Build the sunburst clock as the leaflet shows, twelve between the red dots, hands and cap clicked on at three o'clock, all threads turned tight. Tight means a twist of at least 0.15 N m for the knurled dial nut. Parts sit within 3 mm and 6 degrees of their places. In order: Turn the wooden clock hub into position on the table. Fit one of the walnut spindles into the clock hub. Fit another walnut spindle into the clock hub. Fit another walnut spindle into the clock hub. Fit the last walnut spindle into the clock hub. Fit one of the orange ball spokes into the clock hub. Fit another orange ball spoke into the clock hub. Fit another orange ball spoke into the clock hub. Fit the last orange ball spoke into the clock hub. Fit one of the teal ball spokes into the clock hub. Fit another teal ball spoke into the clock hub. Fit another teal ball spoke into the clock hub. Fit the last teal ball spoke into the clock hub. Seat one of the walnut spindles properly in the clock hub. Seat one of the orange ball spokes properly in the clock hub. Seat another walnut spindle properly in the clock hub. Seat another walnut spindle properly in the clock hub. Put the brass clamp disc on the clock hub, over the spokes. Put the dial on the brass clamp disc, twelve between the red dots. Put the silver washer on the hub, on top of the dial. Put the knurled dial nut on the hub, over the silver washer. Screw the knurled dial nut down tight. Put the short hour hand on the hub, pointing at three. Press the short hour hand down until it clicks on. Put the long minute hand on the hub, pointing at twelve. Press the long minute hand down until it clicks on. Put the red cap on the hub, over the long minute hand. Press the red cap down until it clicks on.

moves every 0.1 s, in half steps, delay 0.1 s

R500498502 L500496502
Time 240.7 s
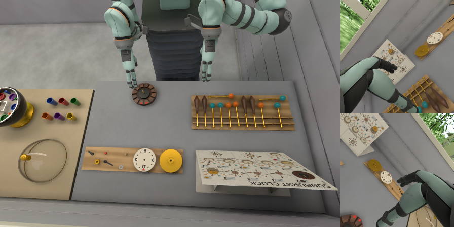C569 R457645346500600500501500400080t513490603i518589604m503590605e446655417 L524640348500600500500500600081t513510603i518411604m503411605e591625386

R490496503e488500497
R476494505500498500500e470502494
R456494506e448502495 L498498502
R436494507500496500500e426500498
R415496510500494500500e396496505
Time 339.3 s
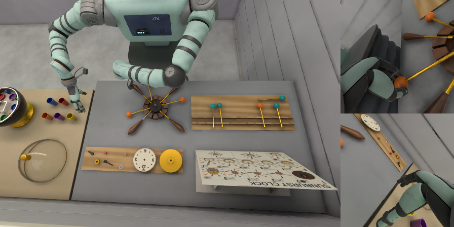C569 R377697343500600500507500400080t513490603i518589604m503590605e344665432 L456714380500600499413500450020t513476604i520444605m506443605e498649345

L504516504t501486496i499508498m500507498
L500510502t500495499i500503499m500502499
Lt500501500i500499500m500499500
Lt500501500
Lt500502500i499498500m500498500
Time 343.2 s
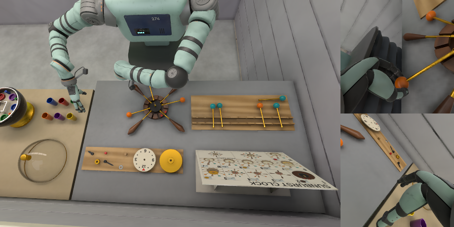C569 R377697343500600500507500400080t513490603i518589604m503590605e344665432 L456714380500600503413501451020t513477604i521445605m505445605e498649345

L502518500498498500500t501486496i498508498m500507498
L502510502t500495499i499503499m500502499
Lt500501500i500499500m500499500
Lt500501500i500499500m500499500
Lt500502500i500498500m500498500
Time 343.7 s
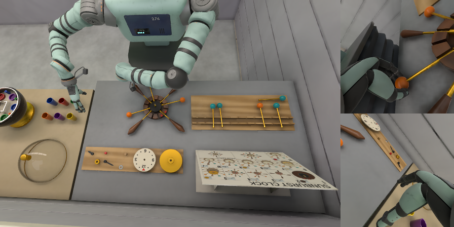C569 R377697343500600500507500400080t513490603i518589604m503590605e344665432 L456717380500600502413501451024t513479604i521443605m505443605e498651346

Lt500502500i500498500m500498500
Lt500505500i500494500m500494500
Lt500505500m500494500
hold
hold
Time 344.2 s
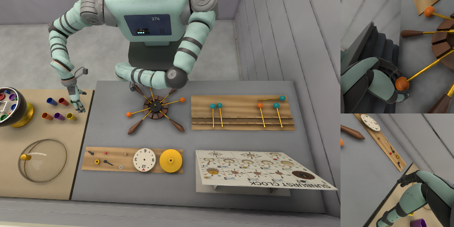C569 R377697343500600500507500400080t513490603i518589604m503590605e344665432 L456717380500600502413501451035t512485604i521437605m505437605e498651346

hold
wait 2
L502486500
L502472500i499499500
L502458500
L506448492500494500500
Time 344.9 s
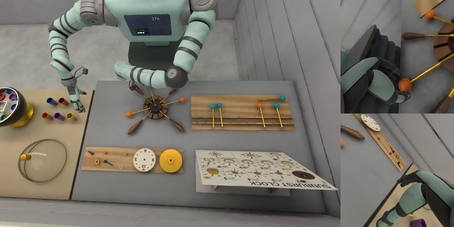C569 R377697343500600500507500400080t513490603i518589604m503590605e344665432 L456712380499600502413500451036t512485604i520436605m505436605e498647344

L520444465500476500500e539464474
L533448434500456500500e574466466
L547458410500440500500e598470465
L555470399500432500500e609478473
L561478397500426498500
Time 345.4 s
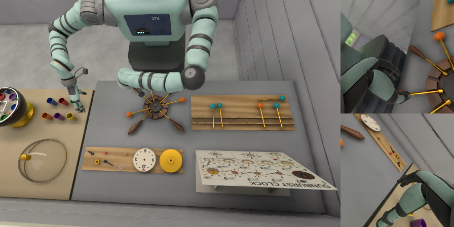C569 R377697343500600500507500400080t513490603i518589604m503590605e344665432 L466700360498600501443500418037t512485604i520436605m505436605e520638336

L563484399500422498500
L567488405498420500500
L569492411498420500500
L570494417500420500500
L572496424500420500500
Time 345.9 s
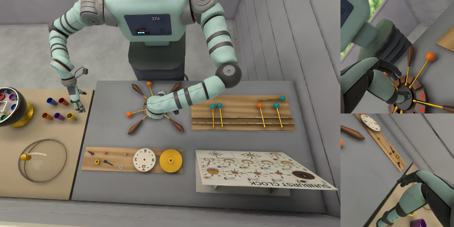C569 R377697343500600500507500400080t513490603i518589604m503590605e344665433 L484697334498600500516501401037t512485604i520436605m505436605e550636338

L576496432500420498500
L577498440500420498500
L579498446498420500500e582488542
L581496452498420500500e578484546
L582496458498420500500e573484552
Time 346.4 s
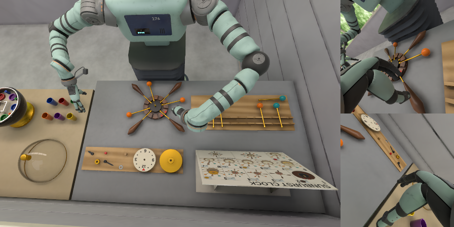C569 R377697343500600500507500400080t513490603i518589604m503590605e344665433 L506697317499600499580500441037t512485604i520436605m505436605e574633349

L582498466500418500500e569484558
L583498474500420500500e565480561
L585498480500420500500e559474563
L589496486500420500500
L590496493498420500500
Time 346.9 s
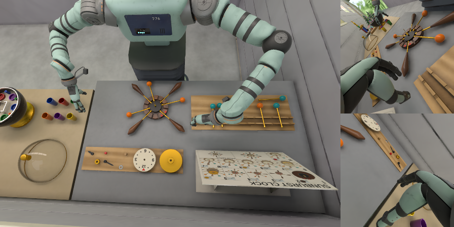C569 R377697343500600500507500400080t513490603i518589604m503590605e344665433 L527697310500600499600500507037t512485604i520436605m505436605e588628363

L590498501498420500500
L592498507500420500500
L595496515500420500500
L597496521500418500500
L599498527500418500500
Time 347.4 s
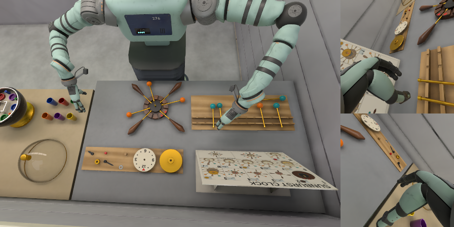C569 R377697343500600500507500400080t513490603i518589604m503590605e344665432 L556697313501600500560500580037t512485604i520436605m505436605e600615386

L600498533500420500500
L602500541500420500500
L606502547500418500500
L605502553498418500500
L605504557498420500500
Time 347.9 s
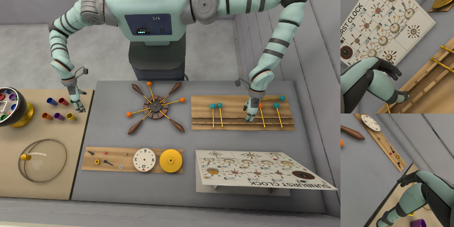C569 R377697343500600500507500400080t513490603i518589604m503590605e344665432 L581698323500600500496500600037t512485604i520436605m505436605e602609399

L595508557500428500500
L585510556500436498500
L572512548500448498500
L556516539500460500500
L535516526500474500500
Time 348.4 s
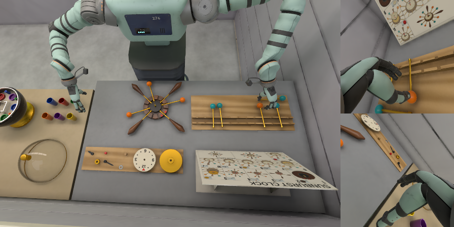C569 R377697343500600500507500400080t513490603i518589604m503590605e344665432 L605702338499600499438500578037t512485604i520436605m505436605e601604408

L519514515502486498500
L508508506
hold
hold
hold
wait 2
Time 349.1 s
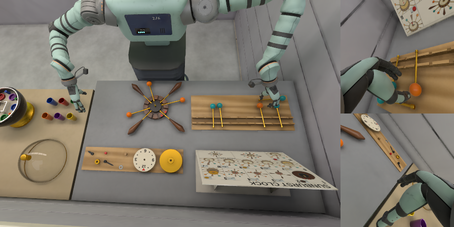C569 R377697343500600500507500400080t513490603i518589604m503590605e344665432 L608704340500600500433500574037t512485604i520436605m505436605e602605407

L498498502
hold
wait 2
L494512504498494500500
L490530503498488500500
L492536504
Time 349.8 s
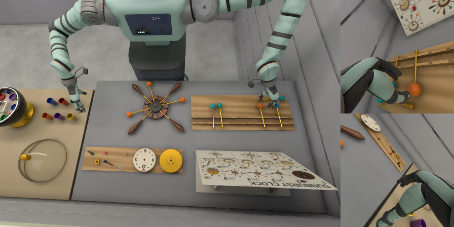C569 R377697343500600500507500400080t513490603i518589604m503590605e344665432 L607706340500600499431501572037t512485604i520436605m505436605e602607404

L498534504500496500500
L498530504
L498524502
L500512502
L500502502
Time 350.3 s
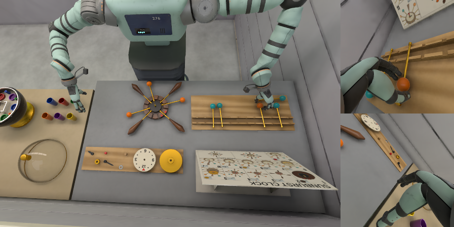C569 R377697343500600500507500400080t513490603i518589604m503590605e344665432 L606715340500600499429500570037t512485604i520436605m505436605e603612400

hold
Lt500497500i500502500m500503500
Lt500492500i500508500m500508500
Lt500498500i500501500m500501500
Lt501492499i500503500m500503499
Lt500498500i500503500m500504500
